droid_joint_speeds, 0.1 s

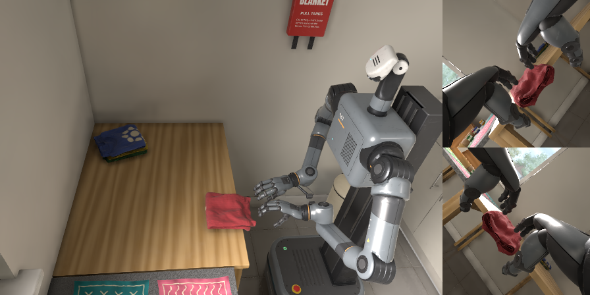R joints -14 42 -62 110 -87 -49 96, 360 -56 23, 67 -1 -75, 70 35 62, 79, tips 17 -1 123, 28 94 125, 6 95 125, -17 94 121. L joints 17 50 -93 112 -69 -74 103, 364 58 28, 67 0 -74, -70 33 -63, 79, tips 17 1 124, 28 -94 125, 6 -95 125, -17 -95 121. Torso joints 638. Base. Camera 742 921 1156, -13 -75 -65, -99 11 8

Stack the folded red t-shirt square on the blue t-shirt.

[0.20, -0.06, -0.13, -0.49, -0.72, -0.35, 0.74, 0.18, 0.000, 0.000, 0.000, 0.000, 0.000, 0.000, 0.000, 0.000, 0.000, 0.000, 0.000, 0.000, -0.04, -0.24, -0.03, -0.54, -0.54, -0.26, 0.34, 0.18, 0.000, 0.000, 0.000, 0.000, 0.000, 0.000, 0.000, 0.000, 0.000, 0.000, 0.000, 0.000, 0.000, 0.000, 0.000, 0.00]
